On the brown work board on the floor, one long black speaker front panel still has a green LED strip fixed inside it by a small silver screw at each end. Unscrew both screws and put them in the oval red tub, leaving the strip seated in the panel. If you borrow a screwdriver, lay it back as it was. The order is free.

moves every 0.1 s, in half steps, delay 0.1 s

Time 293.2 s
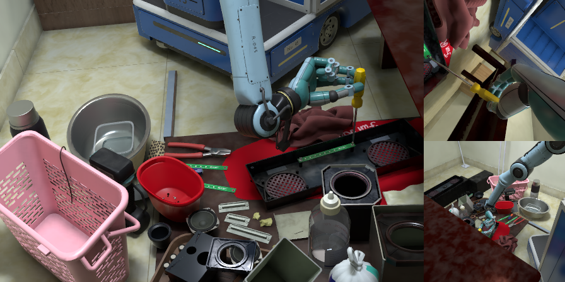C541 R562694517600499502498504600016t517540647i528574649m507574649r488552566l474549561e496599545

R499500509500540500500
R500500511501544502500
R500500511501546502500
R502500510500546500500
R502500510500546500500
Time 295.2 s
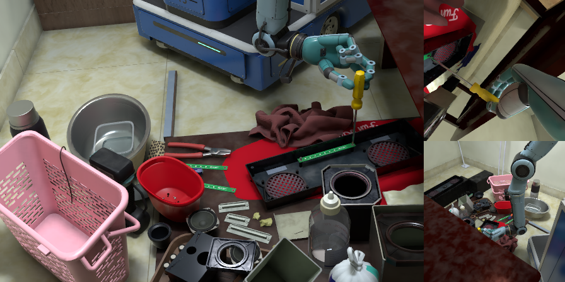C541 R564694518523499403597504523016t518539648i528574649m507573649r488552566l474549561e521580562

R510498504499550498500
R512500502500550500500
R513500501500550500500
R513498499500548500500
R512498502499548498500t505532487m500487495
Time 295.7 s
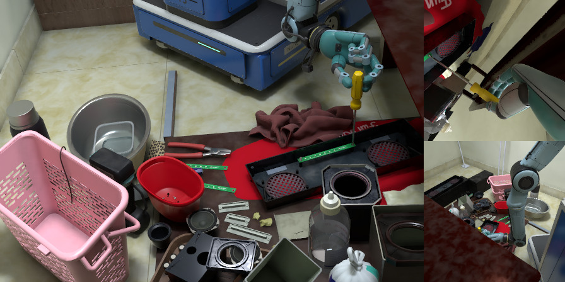C541 R564694517488499401599504488016t518539648i528573649m507573649r488552566l474549561e541580575

R513500499499548498500
R511500500499536498500
R507500501500520500500
R504500500500508500500
R504500500
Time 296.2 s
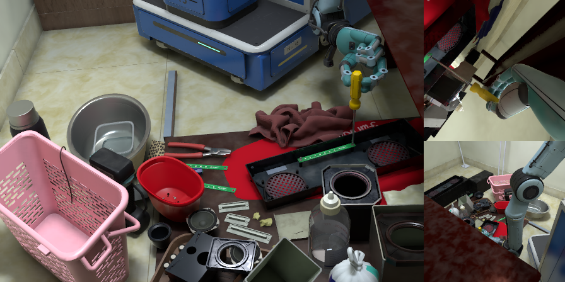C541 R564694518463499407593503463016t518539648i528574649m508573649r488552566l474549561e554580585

hold
hold
R500502500
R500506500
R496506502500484500500
R493504503500464500500
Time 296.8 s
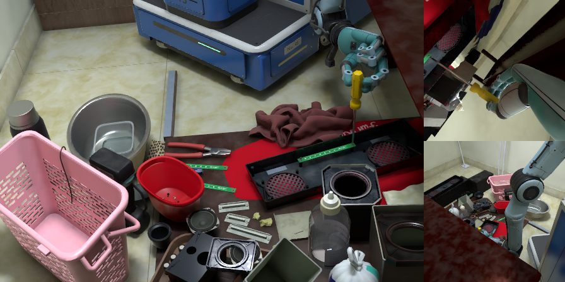C541 R565694518462499407593503462016t518539648i528573649m508573649r488552566l474549561e554581586

R486506504500450500500
R486504504500442500500
R486504504500440500500
R484504504502438499500
R484504503502438499500
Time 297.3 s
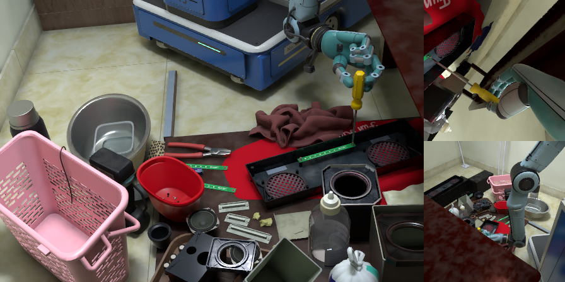C541 R565694518495498400600503495016t517539648i528574649m508574650r488552566l474549561e540581574

R483504501500438500500
R485504500500438500500
R486504497500438500500
R486504497501438502500t507531487m499485493
R485504495501438502500
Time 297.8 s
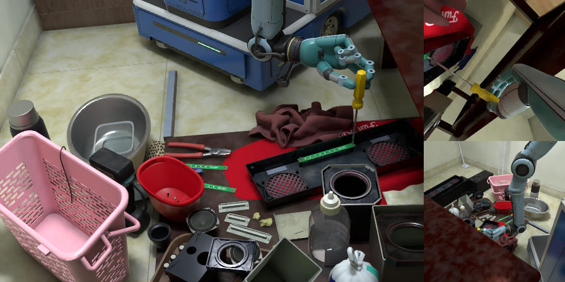C541 R564694518538498408592503538016t517540647i528574650m508574650r488552566l474549561e515581558

R487504495501436502500
R486504493503436501500
R488504492503438501500
R488504492501438502500
R490504491501438502500
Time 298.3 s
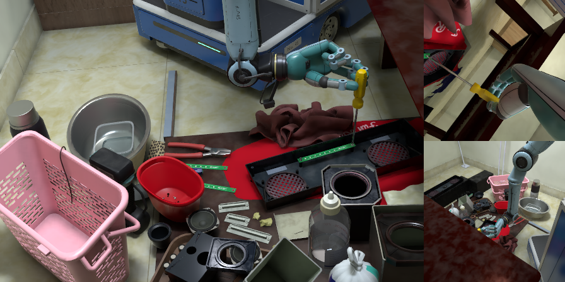C541 R563694518575498434566503575016t518540647i528574650m509574650r488552566l474549561e497582549

R491504489501438502500
R493504488501438502500
R495504489501440502500
R497502493501456502500
R497500497501478502500
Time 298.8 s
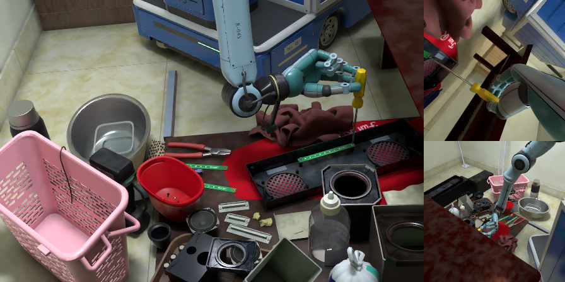C541 R563694517596498473527503596016t518540647i528574650m509574650r488552566l474549561e494589545

R498500501
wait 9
Rt507530487m498484492
hold
hold
hold
hold
hold
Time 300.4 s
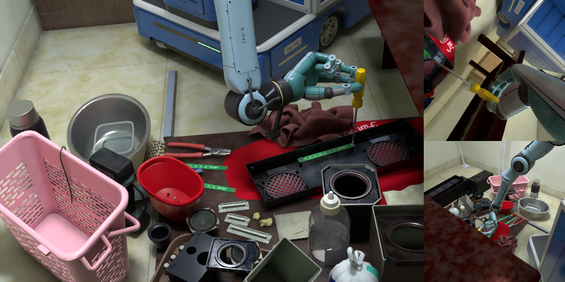C541 R562694517598499482518504598016t518540647i528574650m508574650r488552566l474549561e494591544

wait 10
R502500504500510500500
R502500506500526500500
R502500510500538500500
R502500510501542502500
R502500510501544502500
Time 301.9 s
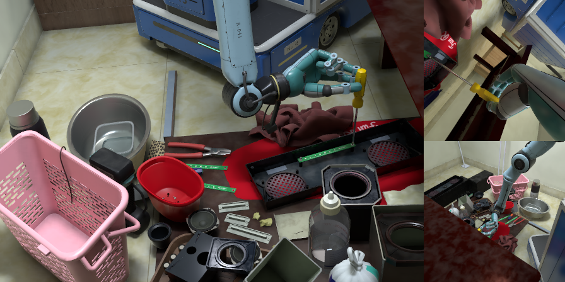C541 R563694517594498467533504594016t518540647i528574650m508574649r488552566l474549561e494588545

R504500509500544500500
R504500509500544500500
R504500509502544499500
R504500509502546499500
R506500508500546500500
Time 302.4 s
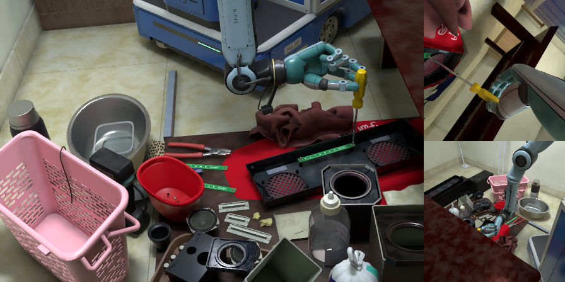C541 R563694518578499438562503578016t518539647i528574649m508573649r488552566l474549561e496582548

R506500508500546500500
R507500506500546500500
R508500508499546498500
R508500508499546498500
R508500508499546498500
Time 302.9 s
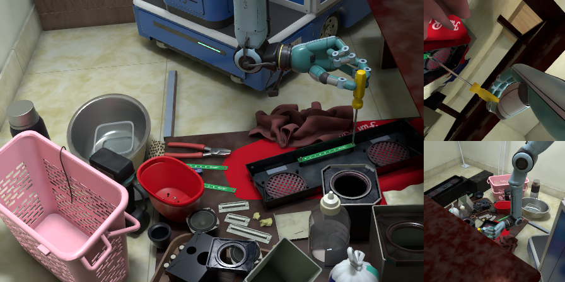C541 R564694518553499415585503553016t518539647i528573649m508573649r488552566l474549561e505580553

R509500505500546500500
R509500505500546500500
R508500503500548500500
R508500503499548498500
R510500502497548499500
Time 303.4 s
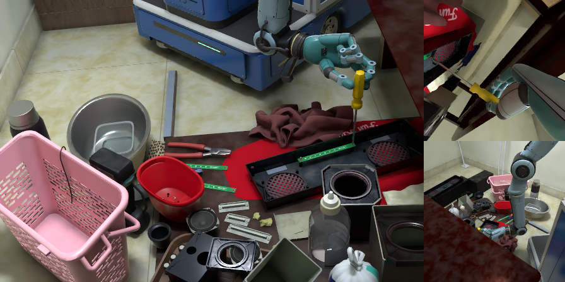C541 R564694518518500402598504518016t519539647i528573649m508573649r488552566l474549561e526580564

R510500502498548501500
R510498502500548500500
R510498502500548500500
R512500502499546498500
R511500500499546498500
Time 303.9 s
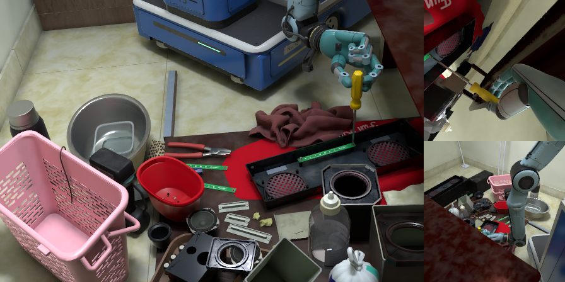C541 R564694518487499401599504487016t519539647i528573649m508573649r488552566l474549561e541580575

R513498499499546498500
R509498501500536500500
R507498501500522500500
hold
hold
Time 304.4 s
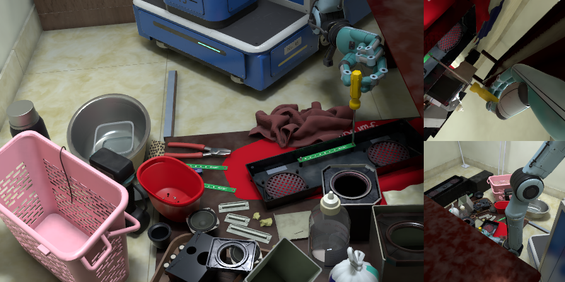C541 R564694518462499407593504462016t519539647i528573649m508573649r488552566l474549561e554580585

hold
Rt505531488i497483494m499486494
R502500499
R500504500
R500508500500498500500
R496508502500480500500
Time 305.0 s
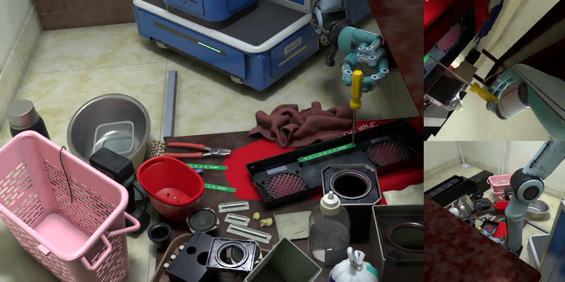C541 R565694518462499407592504462016t518539647i528573649m508573649r488552566l474549561e554580586

R491506504500460500500
R484506504500446500500
R484506504500442500500
R484506504500440500500
R484506504502438499500
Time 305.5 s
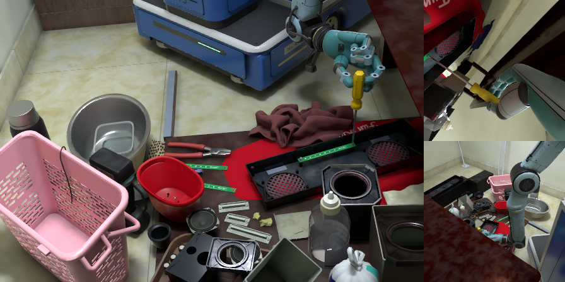C541 R565694517492498400600504492016t517539647i527573649m508573649r488552566l474549561e543581577

R484506503502438499500
R484506503502438499500
R483506501500438500500
R485504500500438500500
R484504498501436502500
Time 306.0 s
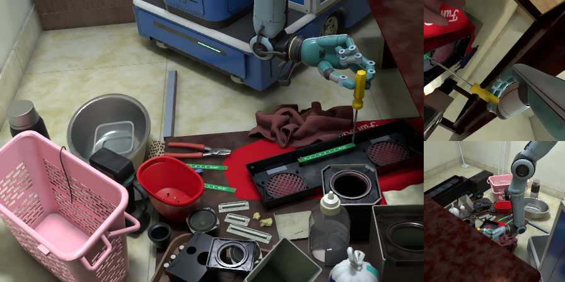C541 R564694518535498407593503535016t517539647i527573649m508573649r488552566l474549561e519581560

R485504495501436502500
R484504494501438502500
R486504493503438501500
R488504492503438501500
R490504491501438502500
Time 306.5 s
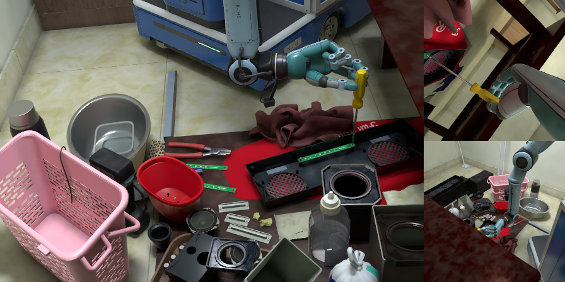C541 R563694518573498432568503573016t517539647i527573649m508573649r488552566l474549561e499582550

R492504490501440502500
R492504490501440502500
R494504490501440502500
R494504490501442502500
R498502494501462502500
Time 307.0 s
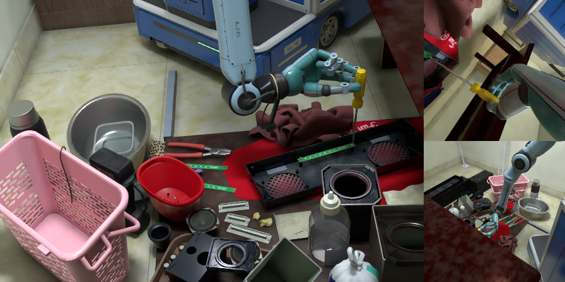C541 R563694517596498471530504595016t518539647i527573649m508573649r488552566l474549561e493588545

hold
R499500503
hold
hold
hold
hold
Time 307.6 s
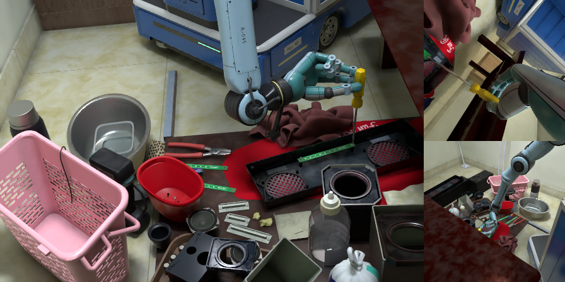C541 R562694517598499482518504598016t518539647i527573649m508573649r488552566l474549561e494591544

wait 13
Ri498484494m498485492
hold
hold
hold
hold
hold
hold
Rm500486494
hold
hold
R500498500
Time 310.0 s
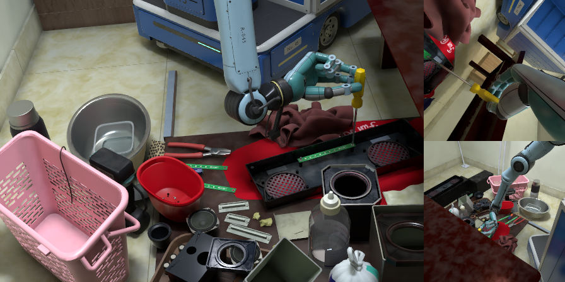C541 R562694517598499482518504598016t518539647i528573649m507573649r488552566l474549561e494591544

R500496500
R500494500
R500494500
R500492500
R500490500
R496480495504504500500
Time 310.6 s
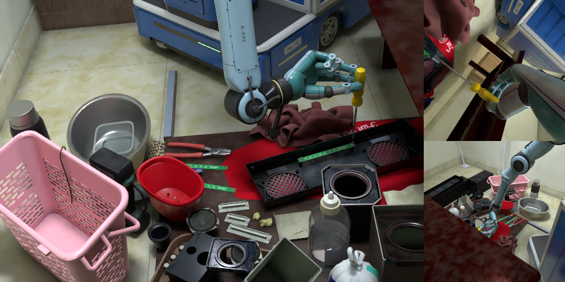C541 R562693517598499482518504598016t519539648i528574649m507572649r488552566l474549561e494590544

R485462480513514499500
R473448468523522499500
R468454459530528498500
R467468457534530499500
R470486459534532499500
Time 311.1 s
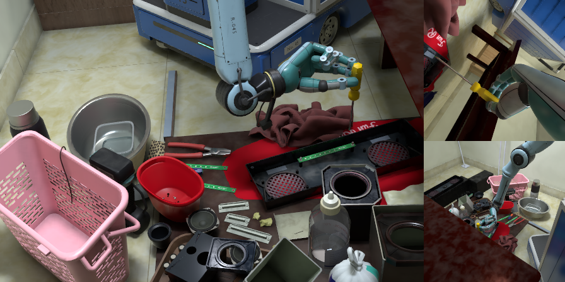C541 R559685512596502471529492595016t519539648i528574649m507572649r488552566l474549561e491582541

R470496459534532499500t503531488
R468504461532530498500
R469510463530530498500
R466512466530530500500
R464514465532532499500
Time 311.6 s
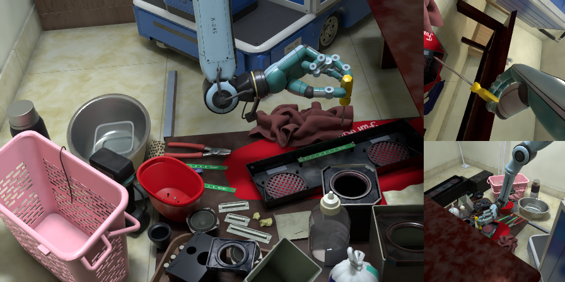C541 R551685501586513450551468579016t519539648i528574649m507572649r488552566l474549561e484581540

R462516466534534499500
R461518469534534499500
R460518471532532499500
R459520476530530500500
R458522477530530500500
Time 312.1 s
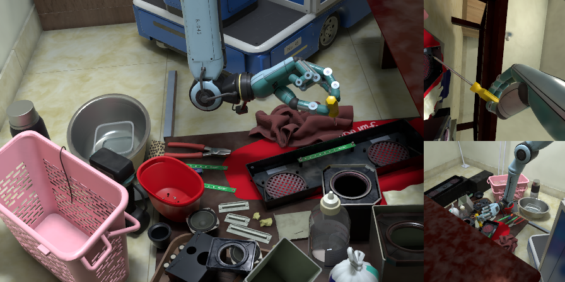C541 R543689494573526437566451557016t519539648i528574649m507572649r488552566l474549561e480581540

R457524479532532499500
R457524481530532500500
R456524484530530500500
R453526487530530500500
R452528490533532501500
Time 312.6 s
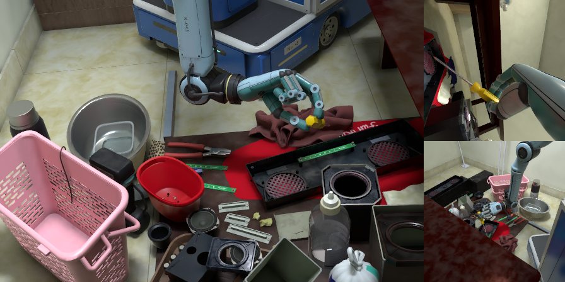C541 R532696489556544430577441525016t519539648i528574649m507572649r488552566l474549561e475580540

R451528492535534501500
R450528495535532501500t502531488m500487494
R452528499532532499500
R453528502530530500500
R452528505531532502500
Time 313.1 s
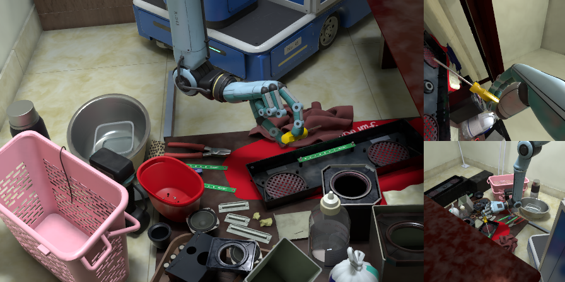C541 R521702487541560431579438493016t518539648i528573649m508573649r488552566l474549561e473577540

R451528508533532501500
R450528510533532501500
R452528514533532501500
R453526518533532501500
R456524519532530499500
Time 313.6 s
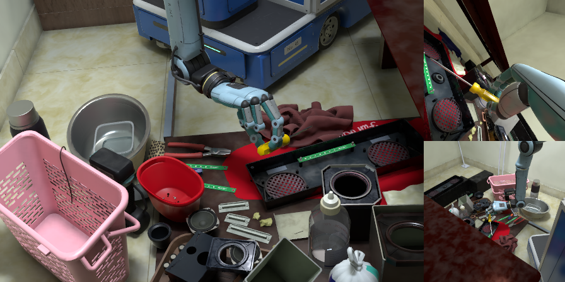C541 R510710489526576440573444461016t518539648i528573649m508573649r488552566l474549561e471573539

R455526523532530499500
R456526525533532501500
R459522526531532502500
R461520525531530502500
R461526532533530501500
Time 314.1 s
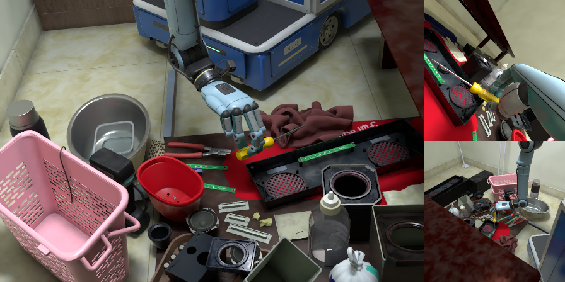C541 R499716494514589456560458432016t517539648i528573649m508573649r488552566l474549561e470569539

R464530533533532501500
R467538535533532501500
R472544536533532501500
R475552539533530501500
R482548534529526501500
